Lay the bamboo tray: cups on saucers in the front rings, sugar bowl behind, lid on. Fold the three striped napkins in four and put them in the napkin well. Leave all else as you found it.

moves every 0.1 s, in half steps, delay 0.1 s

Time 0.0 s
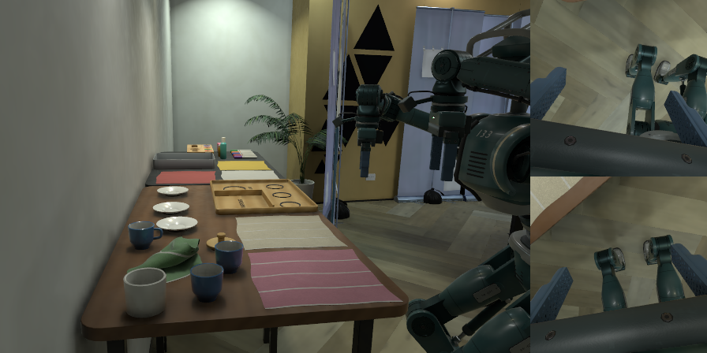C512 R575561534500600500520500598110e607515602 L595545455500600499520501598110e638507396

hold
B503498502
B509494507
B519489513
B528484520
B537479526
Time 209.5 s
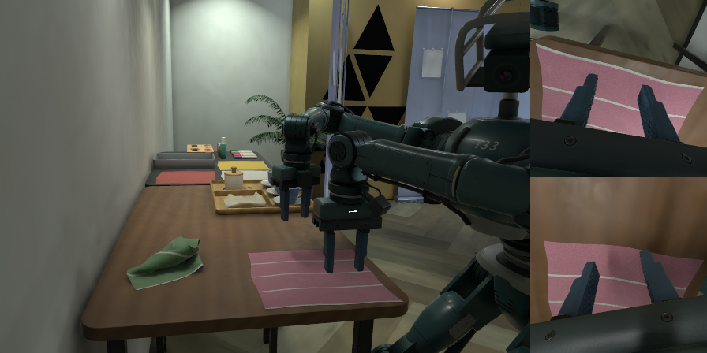C512 R523580482500600501589500547046e549522553 L540582418500600500402500482046e590533361

R509510485500528500500 L481506517
R509510485499524502500 L486504512
R507510488499520502500
R506508490500518500500 L499502502
R505504491500514500500
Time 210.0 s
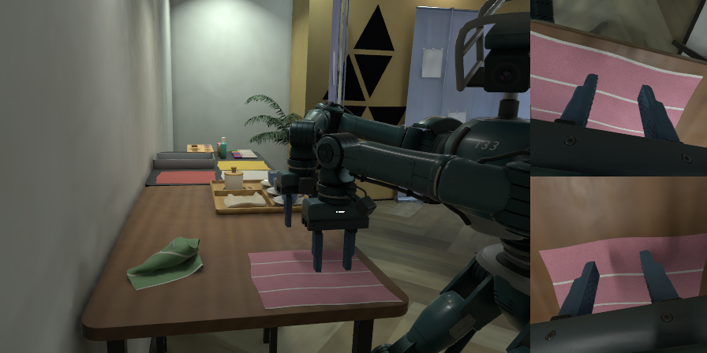C512 R525583479500600500597500525046e548523551 L536583421500600500402500482046e586533365

R503504495500510500500 L500500500
R501502498500506500500
hold
hold
R501510498 L500510500498500499500
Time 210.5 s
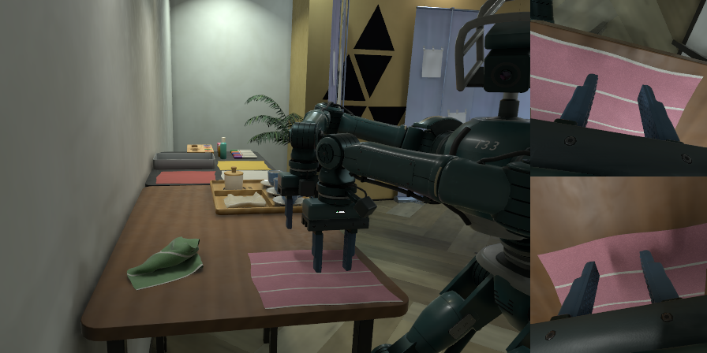C512 R526583478500600500598500518046e548523550 L536583421500600500402500482046e586533365

R504520498 L499520502
R504528498 L499528502
R502532497 L499532502
R503534495 L501534503
R503534495e498508496 L501536503
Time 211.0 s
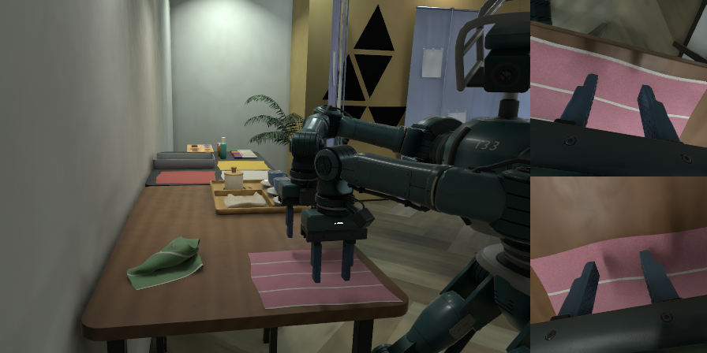C512 R527590477500600500598500518046e547525549 L536590421500600500402500482046e585535365

R502530497 L499530502
R501526498498500499500 L501526503
R500522500 L502522501
R500516500 L500516500
R500512500 L498512499
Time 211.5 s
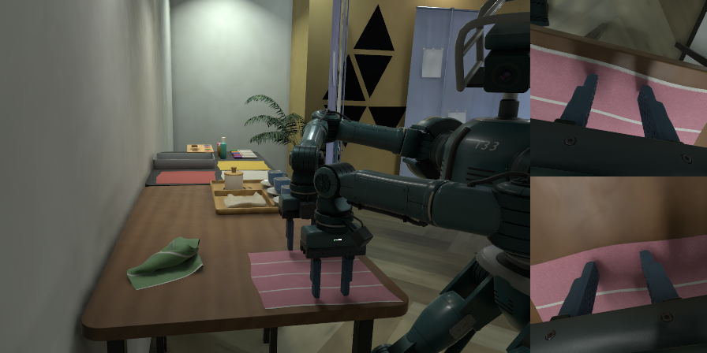C512 R527597476500600500598500518046e547528548 L536597422500600500402500482046e585539365

R500508500 L500510500
R500506500
hold
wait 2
L500500500
R500504500 L500504500
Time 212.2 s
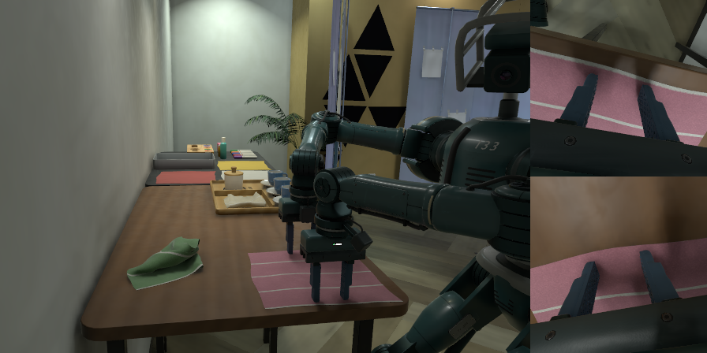C512 R527599476500600500598500518046e546529548 L536598422500600500402500482046e585540365

R500506500 L500506500
R500508500 L500508500
R500510500 L500508500
L500508500498500499500
R500508500500500500494 L500508500498500499495
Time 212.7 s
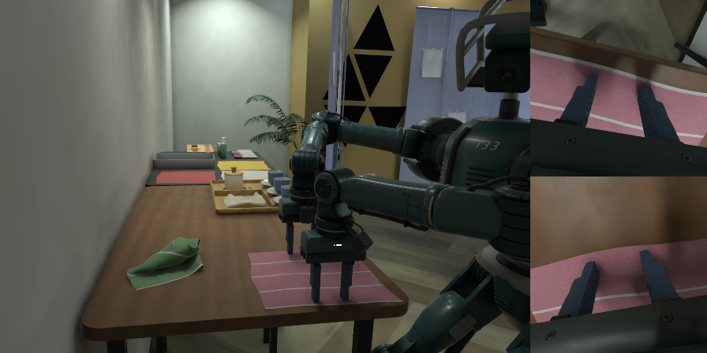C512 R527599476500600500598500518046e546530548 L536599422500600500402499481046e585540365

hold
L501508498
hold
R500506500500500500495 L501508498501500498495
L501506498
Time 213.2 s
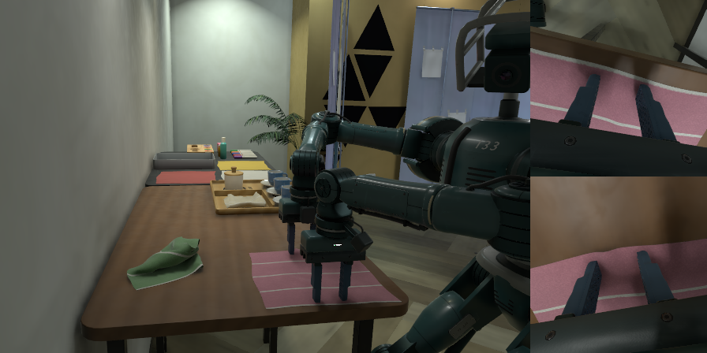C512 R527599476500600500598500518037e546530548 L536599422499600499402499481038e585540365

hold
R499508502 L500508500
R499508502500500500495 L500508500499500497495
hold
R500506500
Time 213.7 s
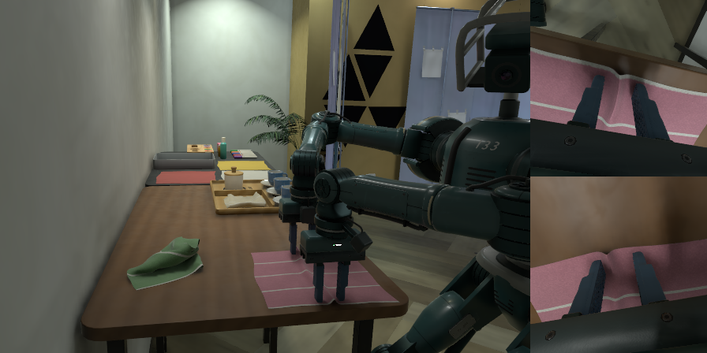C512 R527599476500600500598500519032e546530548 L536599422500600499402500481032e585540365

hold
R500508500500500500495 L501506498500500500495
hold
L501508498
hold
R499506502501500498495 L501508498499500497495
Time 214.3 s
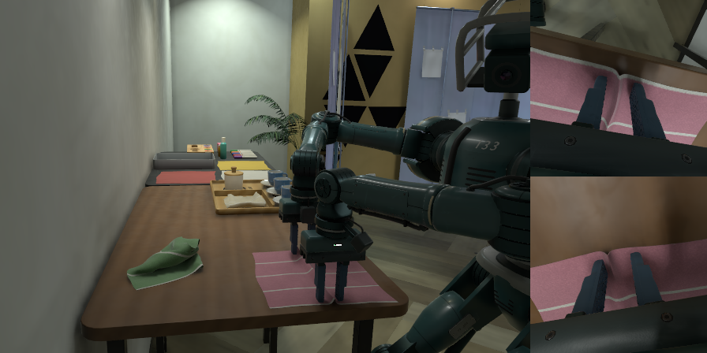C512 R527599476500600499598500519027e546530548 L536599422499600499402499481027e585540365

R499508502
hold
hold
R500508500500500500495 L501506498501500498495
hold
L500508500
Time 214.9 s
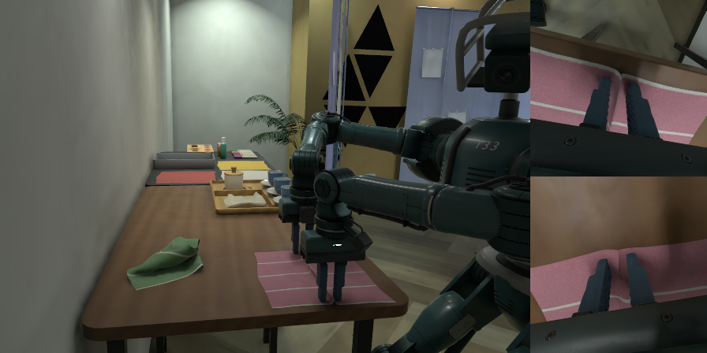C512 R527599476500600499598500519018e546530548 L536599422500600500402500481018e585540365

hold
R501508503501500498495 L501508498498500499495
hold
L503508499
hold
R502508501500500500493 L501508498501500498493
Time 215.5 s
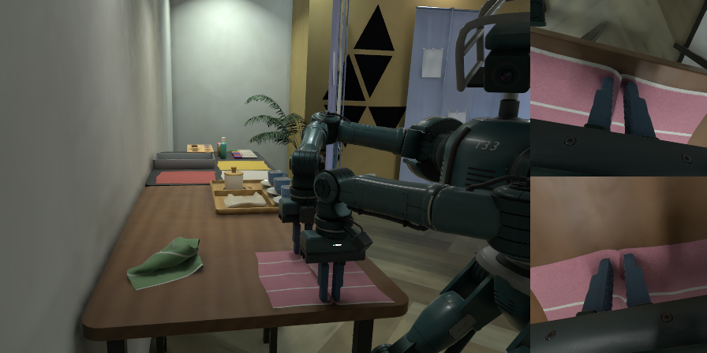C512 R527599476500600499598500519014e546530548 L536599422499600499402499481014e585540365

R502508501500500500493 L501508498501500498493
hold
R499510502
hold
R499508502
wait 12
R499510502
hold
R499508502
hold
hold
hold
hold
hold
hold
hold
hold
hold
R499510502
hold
R499508502
hold
hold
hold
hold
hold
hold
hold
hold
R499510502
hold
R499508502
hold
hold
hold
hold
hold
hold
hold
hold
R499510502
hold
hold
R499508502
hold
hold
R499506502503500499500 L500504500
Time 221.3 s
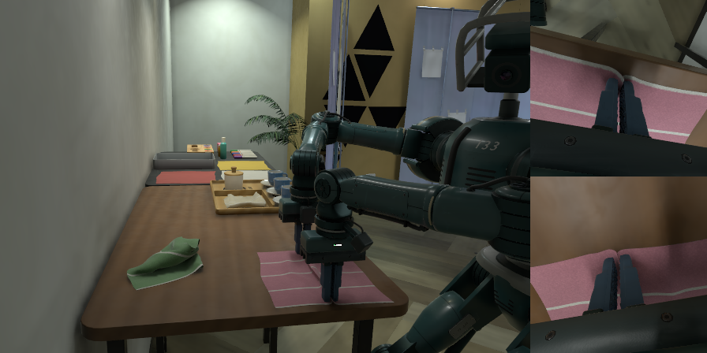C512 R527599476500600499598500519006e546530548 L536599422500600500402500481005e585541365

R499504502 L500502500498502499500
R501500503 L500500500
R501496503 L498494499500500500495
R499492502 L498490499501500498500
R497486498 L498486499
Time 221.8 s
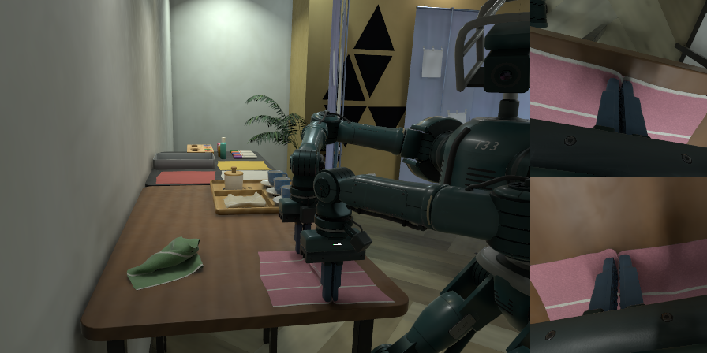C512 R527599476500600500598500519005e546529548 L536598422500600499402500482002e584540365

R494480499500500500495 L496482500
R492478498 L491476499
R489474498 L489472498
R488470497 L489470498
R486468496 L487468499
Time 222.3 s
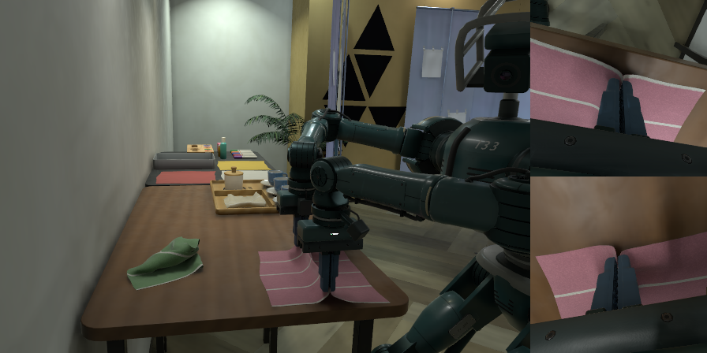C512 R525593476500600500598500519002e547527548 L534593422501600499402501482002e584538366

R483466497 L485466498
R480464498 L482464499
R481462496 L482462499
R481462496 L483462497
R481460496 L482460499
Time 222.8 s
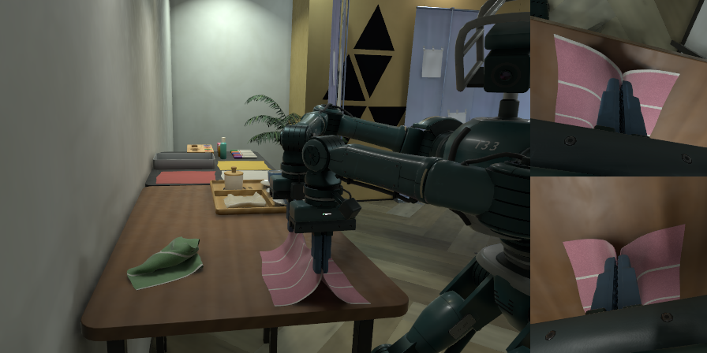C512 R521584475500600500598500519002e547524546 L530584421501600499402501482002e582534368

R480462498 L482462499
R480462498 L482462499
R481464496 L483464497
R483466497 L485466498
R483468497 L485468498
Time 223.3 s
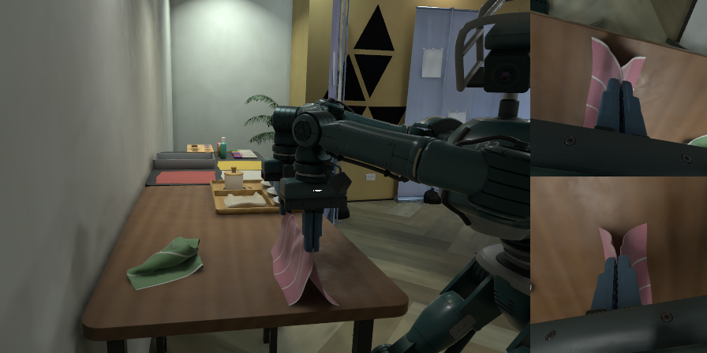C512 R516573474500600500598500519002e547520543 L525573420501600499402501482002e580529372

R485470498 L485470498
R488476497 L487476499
R489480498 L489478498
R492484498 L493482500
R494488499 L496488500
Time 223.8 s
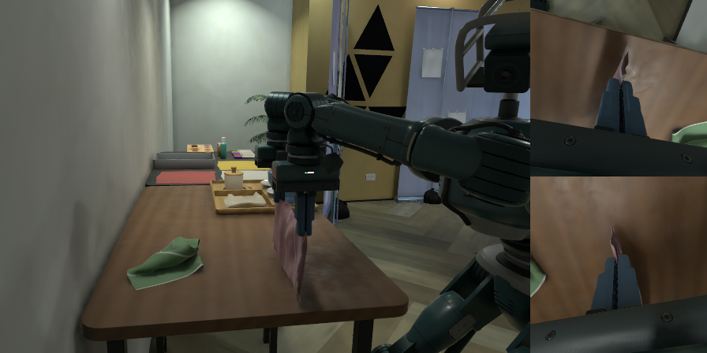C512 R512566473500600500598500519002e547517540 L521566420501600499402501482002e579526375

R496492500
L498498499
hold
hold
hold
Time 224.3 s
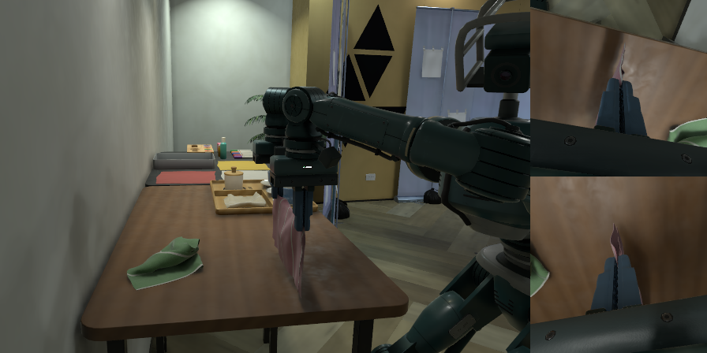C512 R511564473500600500598500519002e548517539 L521564420501600499402501482002e579525376

hold
hold
hold
hold
hold
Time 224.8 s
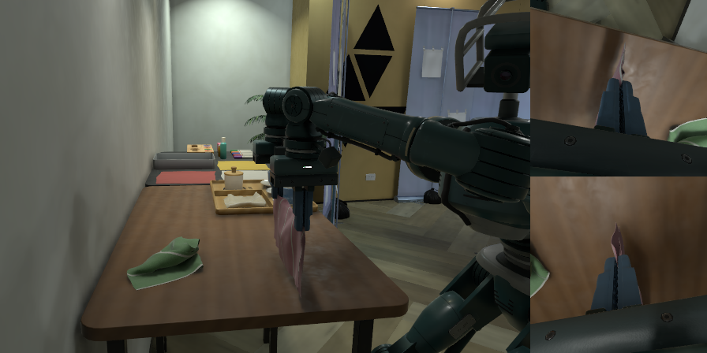C512 R511564473500600500598500519002e548517539 L521564420501600499402501482002e579525376

R503506499 L502506501502500501500
R504510500 L504510500
R504514500 L507514500502500501500
R506516501500502500500 L510518503
R512520503499502502500e502498513 L512520503501500503500
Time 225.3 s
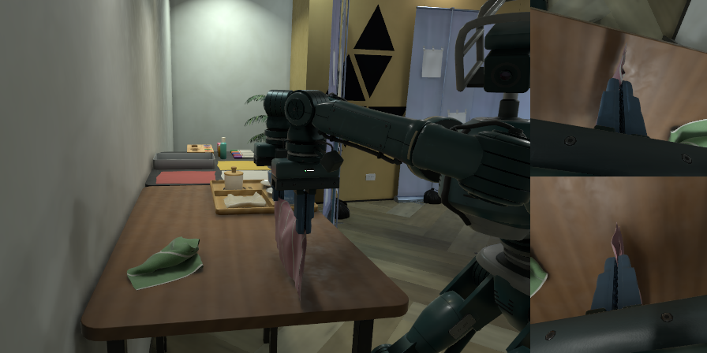C512 R512566473500600500598500519002e547517540 L522566420500600500402500482002e579526374

R517520503500500504500 L517520503500500504500
R520520502499500506500 L520522502499500506500
R523524504498500508500 L523524504498500508500
R525524505499500509500 L523524504499500509500
R526524504499500509500 L525524505499500509500
